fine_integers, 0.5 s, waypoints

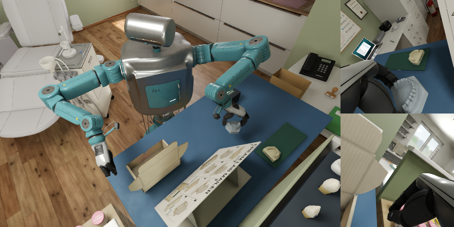R 562 -301 141, 34 16 -93, 94 -6 34, 0, tips 14 39 124, 18 50 125, 6 43 73. L 470 270 140, 0 1 -100, -26 -97 -1, 66, tips 15 -5 125, 21 -86 126, 4 -87 125. Base. Camera 936 -110 898, -62 11 -77, 24 97 -6
56216,-30122,14098,21257,20668,5503,0,1422,3890,12446,1807,5024,12529,602,4334,7262,47013,26995,14045,-31079,4086,-57,6623,1493,-501,12462,2093,-8559,12578,376,-8689,12532,0,0,0

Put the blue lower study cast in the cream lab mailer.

56201,-30128,14115,21252,20666,5518,0,1440,4229,12354,1777,5266,12524,603,4336,7301,41994,8921,16705,-29223,11562,-6,5128,1593,-2286,12421,2045,-7394,12539,395,-8062,12479,-5,-1,0
